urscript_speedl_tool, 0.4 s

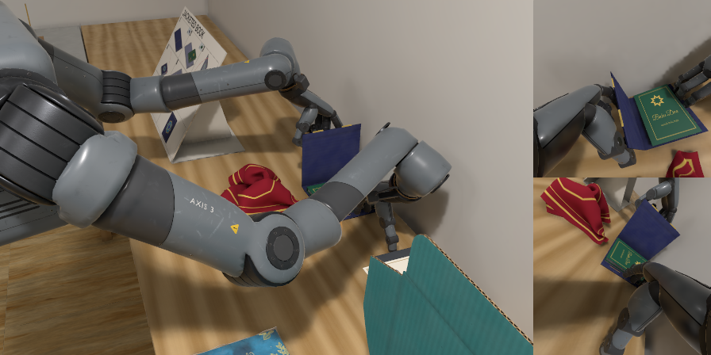R 228 655 836, 3 100 -2, -26 2 96, 96, tips 17 -22 117, 30 115 119, 6 116 119, -19 116 116. L 120 579 1035, -2 95 -30, -85 -17 -50, 33, tips 17 -13 110, 27 -80 111, 6 -44 75, -13 -41 67. Base. Camera 1448, 1 54 84, 100 -1 0

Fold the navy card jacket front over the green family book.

speedl(in_tool([0.000, 0.000, 0.000, 0.00, 0.00, 0.00]), a=5) # right
rq_move(0) # right
set_thumb([0.000, 0.000, 0.000]) # right
set_index([0.000, 0.000, 0.000]) # right
set_middle([0.000, 0.000, 0.000]) # right
set_ring([0.000, 0.000, 0.000]) # right
speedl(in_tool([0.009, -0.006, 0.057, -0.03, -0.10, -0.58]), a=5) # left
rq_move(167) # left
set_thumb([0.000, 0.000, 0.000]) # left
set_index([0.000, 0.000, 0.000]) # left
set_middle([0.000, 0.000, 0.000]) # left
set_ring([0.000, 0.000, 0.000]) # left
set_base([0.000, 0.000, 0.000])
